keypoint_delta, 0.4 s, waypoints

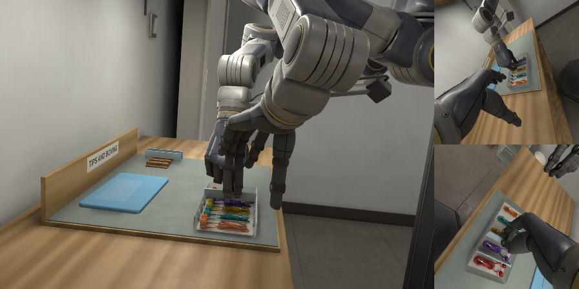R 52 257 791, 5 94 33, -13 33 -93, 0, tips 14 41 124, 24 53 125, 6 54 125, -10 42 56, -22 42 51. L 75 168 578, -6 98 19, 30 20 -93, 96, tips 15 12 123, 21 -106 124, 4 -106 125, -13 -107 122, -28 -104 102. Base. Camera 313, 2 21 98, 100 -8 0

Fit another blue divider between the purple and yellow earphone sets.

R503494527496515455496508453t502517493i497491496m500493497r500499501l501498501 L500500500500500500500500500 B500501500
